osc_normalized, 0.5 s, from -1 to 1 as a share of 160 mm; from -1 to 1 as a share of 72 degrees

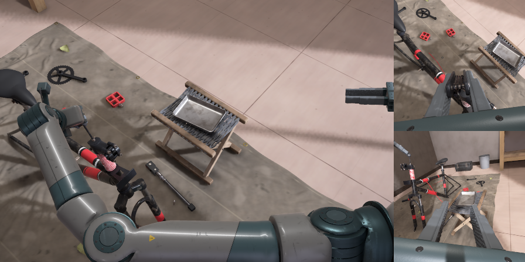R 649 -88 586, 33 91 -26, 85 -41 -33, 45. L 551 808 685, 59 -10 -80, 14 -96 23, 28. Camera -166 537 1596, 58 -7 -81, -11 -99 1

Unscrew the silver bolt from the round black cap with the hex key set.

[0.002, 0.005, 0.000, 0.000, 0.000, 0.000, 0.30, 0.006, -0.041, 0.010, 0.078, 0.119, 0.400, 1.00]
